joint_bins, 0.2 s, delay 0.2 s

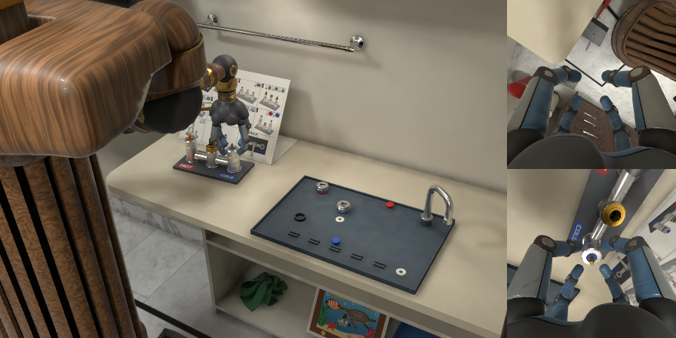R joints -56 63 83 73 -62 -87 8, 749 0 108, 1 0 -100, 92 -40 0, 55, tips 0 -37 179, 38 0 179, 0 37 179, -38 0 179. L joints 76 77 -96 142 77 -97 140, 437 299 276, 0 0 -100, -26 -96 0, 60, tips 0 40 179, 39 0 179, 0 -40 179, -40 0 179. Torso joints 409. Base. Camera -692 -786 1067, 75 37 -54, 40 -91 -6

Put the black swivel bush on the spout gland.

128 129 127 129 128 127 128 72 128 128 128 128 128 128 128 128 128 128 128 128 128 128 128 128 128 128 128 78 128 128 128 128 128 128 128 128 128 128 128 128 128 128 128 128
